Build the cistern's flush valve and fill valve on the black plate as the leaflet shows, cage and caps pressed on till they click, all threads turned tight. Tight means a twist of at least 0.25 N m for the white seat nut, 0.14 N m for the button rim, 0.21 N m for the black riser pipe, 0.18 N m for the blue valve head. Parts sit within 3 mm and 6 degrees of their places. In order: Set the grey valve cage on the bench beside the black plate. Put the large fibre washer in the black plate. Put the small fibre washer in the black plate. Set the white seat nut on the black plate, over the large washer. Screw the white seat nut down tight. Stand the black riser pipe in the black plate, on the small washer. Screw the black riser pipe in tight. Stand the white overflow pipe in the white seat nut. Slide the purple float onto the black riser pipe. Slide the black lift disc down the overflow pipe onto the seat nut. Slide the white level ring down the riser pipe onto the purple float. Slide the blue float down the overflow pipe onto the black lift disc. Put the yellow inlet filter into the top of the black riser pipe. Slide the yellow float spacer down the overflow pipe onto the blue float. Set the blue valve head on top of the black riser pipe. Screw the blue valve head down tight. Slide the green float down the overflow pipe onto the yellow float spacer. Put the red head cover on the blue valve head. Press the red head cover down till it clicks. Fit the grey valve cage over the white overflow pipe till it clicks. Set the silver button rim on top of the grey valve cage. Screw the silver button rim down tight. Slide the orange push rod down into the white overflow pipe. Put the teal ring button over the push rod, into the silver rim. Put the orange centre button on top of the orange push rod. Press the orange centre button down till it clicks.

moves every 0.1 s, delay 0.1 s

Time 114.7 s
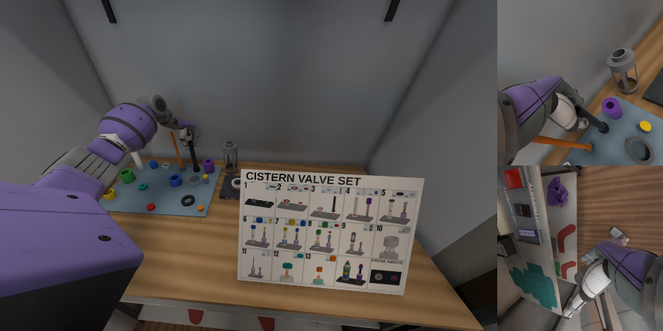C537 R529666226425512565521597506096t515488623i521606624m504606625r487607622e540586139 L436592408500600501455500411015t515470624i524440625m506441625r490460566e414556315 E535537

Lr500500497
Lr500500497
hold
Lr500500497
L500498500
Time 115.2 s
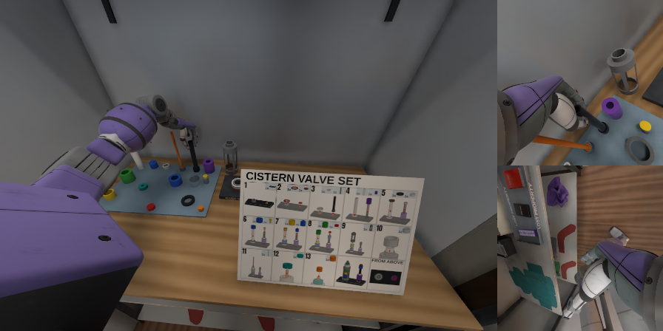C537 R529666226425512565521597506096t515488623i521606624m504606625r487607622e540586139 L436592408500600501455500411013t515469624i524440626m506441625r490460561e414556315 E535537

L500488500r500499497
L501476500
L504464498
L510461496500498500500t502488497r500499498
L524466490500495500500
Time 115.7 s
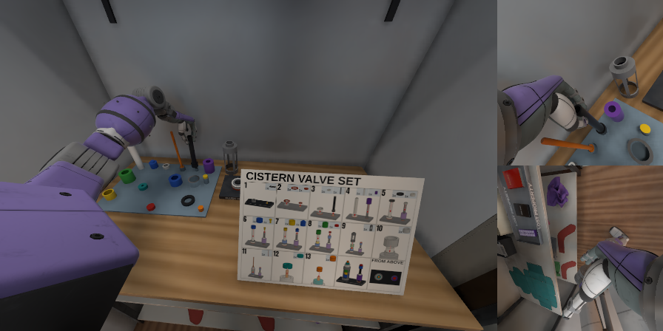C537 R529666226425512565521597506096t515488623i521606624m504606625r487607622e541586139 L437584407500600501455501411013t515469624i524440626m506441625r490459558e415553316 E535537

L538477484500493500500e496497498
L547483480500491500500i498508497r500499499
L548484480499490500500t502486496m499506498
L548485480499490500500t502485495i498509497m499507497
L549485480500489500500t502484495
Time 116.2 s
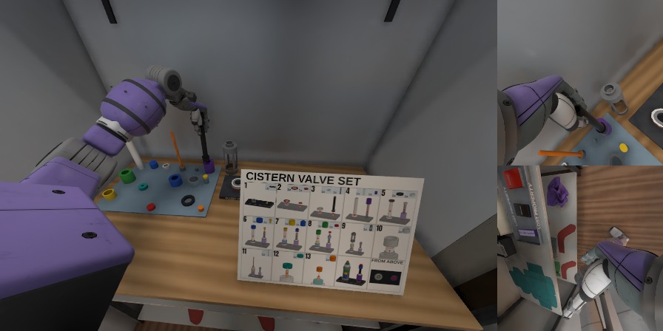C537 R529666226425512565521597506096t515488623i521606624m504606625r487607622e541586139 L455571400499600501468500405013t515469624i524440626m506441625r490457556e415552317 E535537

L549484480500488499500
L548484480500488499500
L548484480500488500500
L548485480499488500500
L549485480499489500500
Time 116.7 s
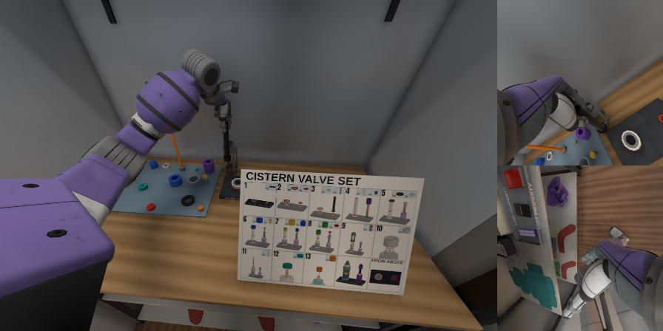C537 R529666226425512565521597506096t515488623i521606624m504606625r487607622e541586139 L480563389500600501488501401013t515468624i524440626m506441625r490457556e429554323 E535537

L548488480500489500500
L548496480500489500500
L548506480500489500500
L540522483500490500500e532509500
L532535487500490500500e522515496
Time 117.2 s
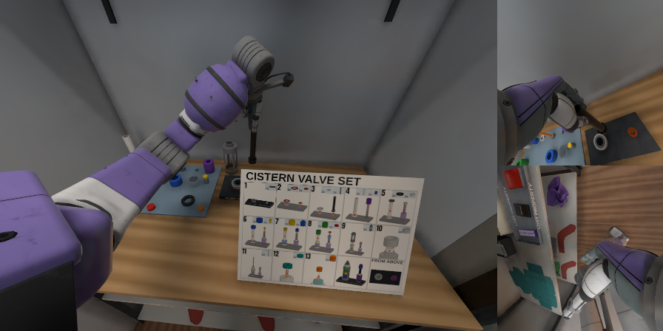C537 R529666226425512565521597506096t515488623i521606624m504606625r487607622e540586139 L505559379500600501509501400013t515468624i524440626m506441625r490457556e452554328 E535537

L518542492499492500500
L510541496499494500500
L504535498500496500500
L501525499
L500514500500499500500
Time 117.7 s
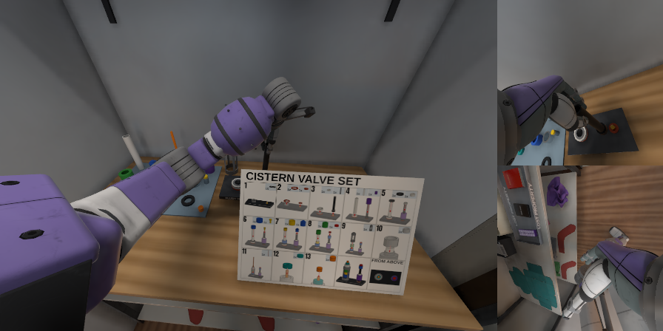C537 R529666226425512565521597506096t515488623i521606624m504606625r487607622e540586139 L515578375499600500522500402013t515468624i524440626m506441625r490457556e458563325 E535537

hold
hold
hold
hold
hold
hold
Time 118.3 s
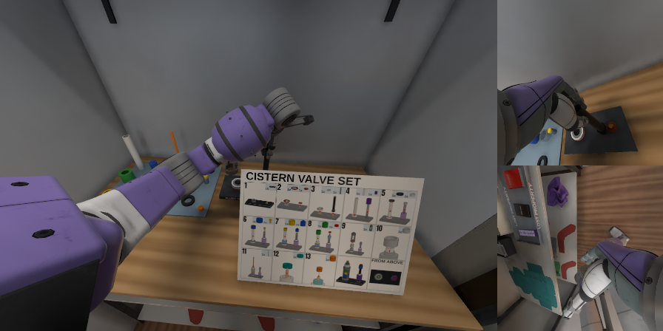C537 R529666226425512565521597506096t515488623i521606624m504606625r487607622e541586139 L515582375499600500523500403013t515468624i524440626m506441625r490457556e457565324 E535537

L503502501
L507504502
L510505503
L510504503
L509504503
L509504502
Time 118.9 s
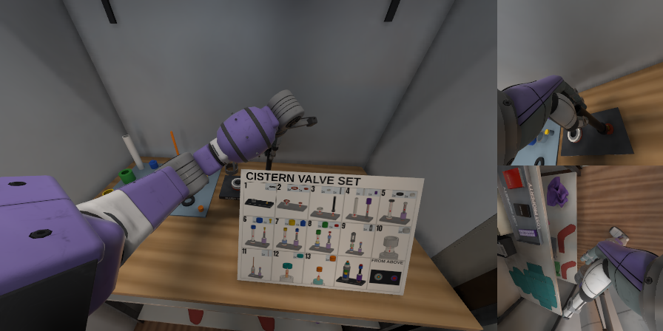C537 R529666226425512565521597506096t515488623i521606624m504606625r487607622e540586139 L518583376499600500523500403013t515468624i524440626m506441625r490457556e460565324 E535537

hold
L502501501
hold
L500500500
Lt501485495i498510497m500506498
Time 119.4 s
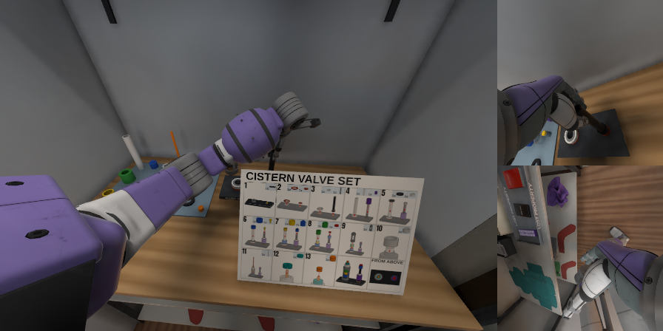C537 R529666226425512565521597506096t515488623i521606624m504606625r487607622e541586139 L521584377499600500523500403013t515468624i524440626m506441625r490457556e463565324 E535537

hold
hold
hold
L500501500
L499503500
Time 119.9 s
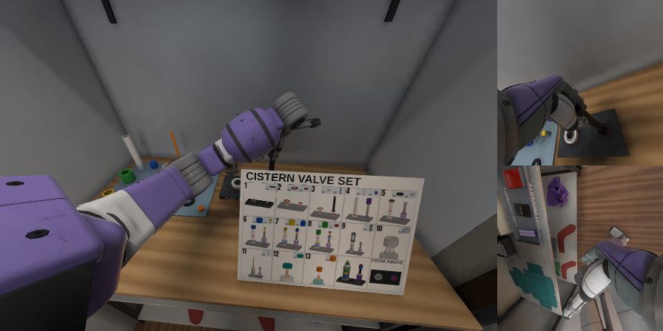C537 R529666226425512565521597506096t515488623i521606624m504606625r487607622e541586139 L521584377499600500523500403013t514468624i523440626m506441626r490457556e463565324 E535537

L499504500
L500505500
L500500500
hold
hold
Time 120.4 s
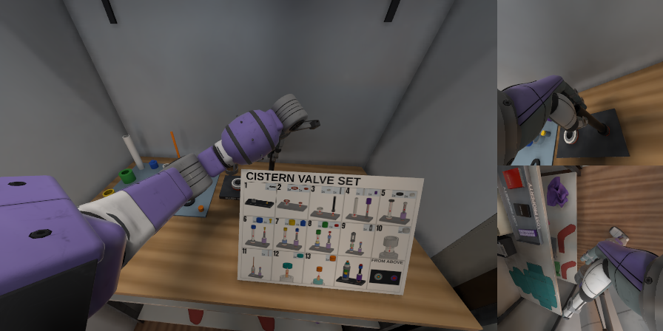C537 R529666226425512565521597506096t515488623i521606624m504606625r487607622e541586140 L521585377500600500523500403013t514468624i523440626m506441625r490457556e462566324 E535537

hold
hold
hold
L500498502
L500497503
L500497503
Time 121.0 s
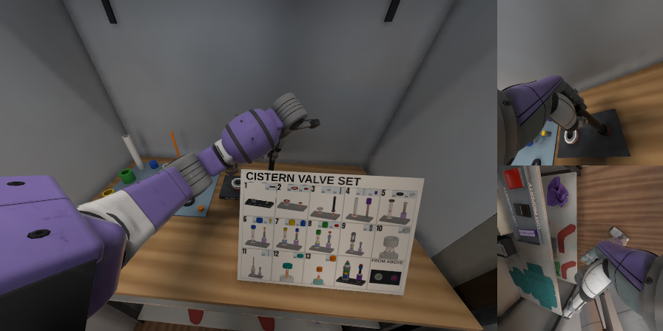C537 R529666226425512565521597506096t515488623i521606624m504606625r487607622e541586139 L520584377499600500523500403013t514468624i523440626m506441626r490457556e463565324 E535537

hold
hold
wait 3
L500501499
L499502499
L499504500
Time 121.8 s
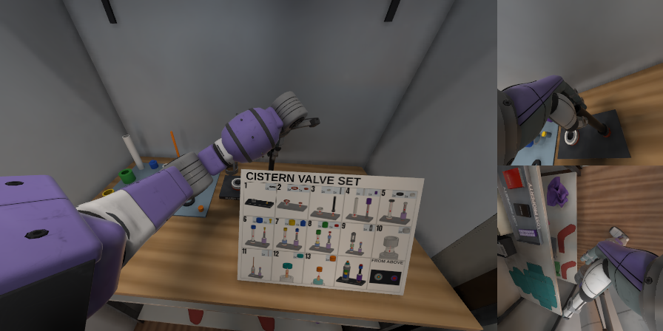C537 R529666226425512565521597506096t515488623i521606624m504606625r487607622e540586139 L521584377499600500523500403013t514468624i523440626m506441626r490457556e463565324 E535537

L500505500
L500506500
L500504500
L500500500t504483495i499506498
Li500505498m500503498
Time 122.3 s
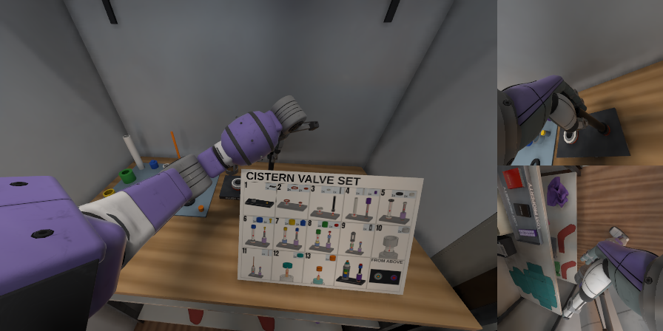C537 R529666226425512565521597506096t515488623i521606624m504606625r487607622e541586140 L520586377499600500523500403013t513471624i523443625m506443625r490457556e462566324 E535537

hold
Lt504481495
L501500503
hold
Lt504479494m500505498
Lt505473491i498508497m500507497
L501500503501502500500t505472490i498509497m500508497
L501500504501516500500
L501500504500533499500t505474490i498509496
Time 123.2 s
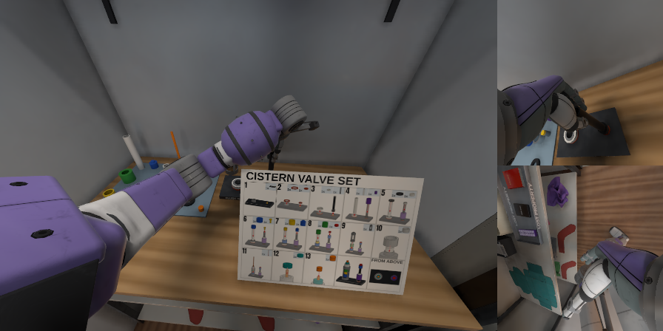C537 R529666226425512565521597506096t515488623i521606624m504606625r487607622e541586140 L520586377499600500522500402012t514470625i523443625m506443625r490457556e462566324 E535537

L501500503500543499500
L501500503500547499500t505473490
L502500503500547500500
L502500502501547499500
L502500502501547499500
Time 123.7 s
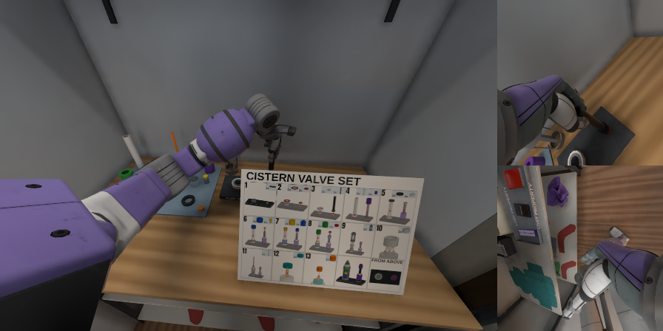C537 R529666226425512565521597506096t515488623i521606624m504606625r487607622e541586140 L521586377499600499453499412012t516471625i523443625m506444625r490457556e448566324 E535537

L502500502500548499500
L502500501500547499500t500473490m500505497
L502500501500546499500
L502500500500546499500
L502500500500547499500
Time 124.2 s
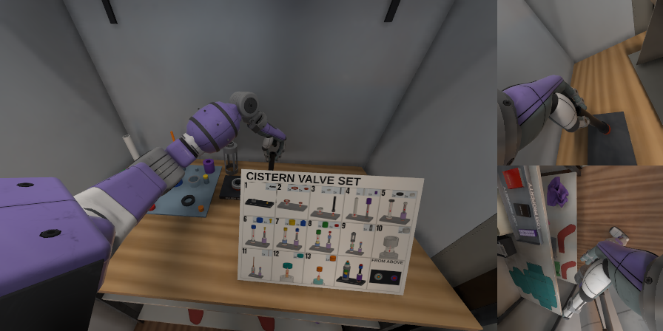C537 R529666226425512565521597506096t515488623i521606624m504606625r487607622e541586140 L521586376499600500403499474012t517470624i523442625m506444624r490457556e447562325 E535537

L502500500500533499500
L502500500500515499500
L502500501500504499500t498474491
hold
hold
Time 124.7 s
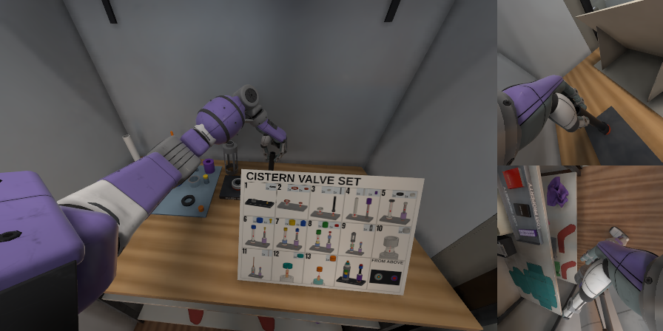C537 R529666226425512565521597506096t515488623i521606624m504606625r487607622e541586139 L521586376500600500402500520012t517469624i523441625m506443625r490457556e456557328 E535537

L501500501500500500500
hold
hold
hold
Lt499476491
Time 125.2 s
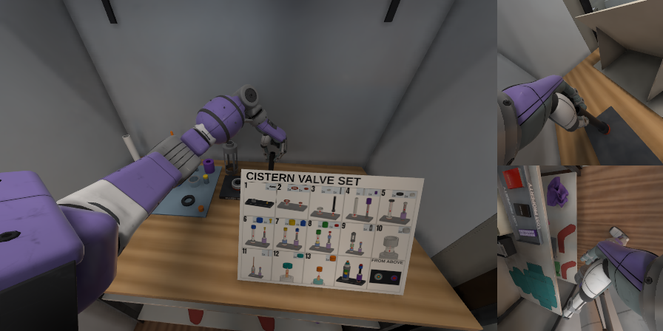C537 R529666226425512565521597506096t515488623i521606624m504606625r487607622e541586140 L521586376500600500402500520012t516469624i523441625m506442625r490457556e456557328 E535537

L502500501t499488497i499505499m500504499
L503500501501501500500t500501500i500499500m500501500
L503500501501502500500m500499500
L502500501500499500500t500501500i500498500m500498500
L501500501500482500500t499501500i500498500m500497500
L501500501500463500500t499501499i500496500m500496500
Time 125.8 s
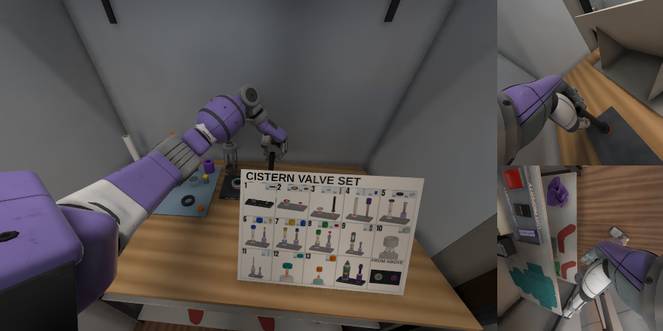C537 R529666226425512565521597506096t515488623i521606624m504606625r487607622e540586139 L521586376500600500402500518018t517473625i524439625m506441625r490457556e456556328 E535537

L500501500500453499500t498503499i500494500m500493500r500502504
L500500499500452499500t499502499m500493500r500501505
L500500499500451499500r500501505
L501499500500452500500t500499500r500501506
L500500500500451500500t500498500r500501505
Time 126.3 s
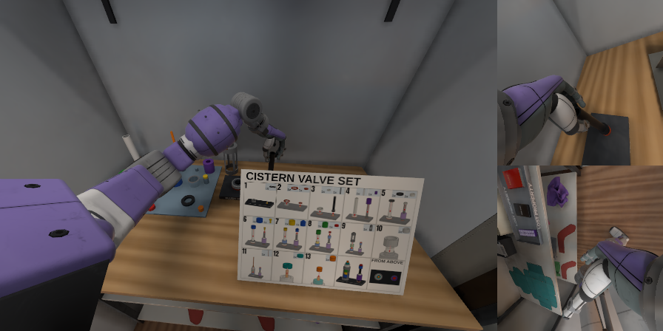C537 R529666226425512565521597506096t515488623i521606624m504606625r487607622e541586139 L521586376500600501420500440028t515476624i524433625m506433625r490459561e444564324 E535537

L500500501500450500500r500501504
L500501500500450500500r500500502
L501500500500454500500
L501499500500471500500
L500500500500488500500
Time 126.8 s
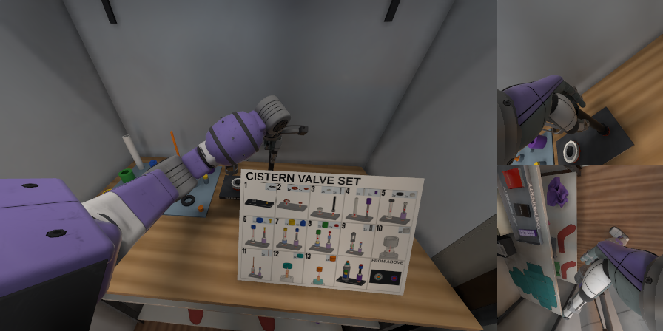C537 R529666226425512565521597506096t515488623i521606624m504606625r487607622e540586139 L521586376500600501491501400026t515474624i524433625m506433625r490460566e453567324 E535537

hold
hold
L499500500499501501500t500498500i500503500m500502500
L499500499499502501500t500496500i500505500m500504500
L498500499500502500500t500496500i500505500m500504500
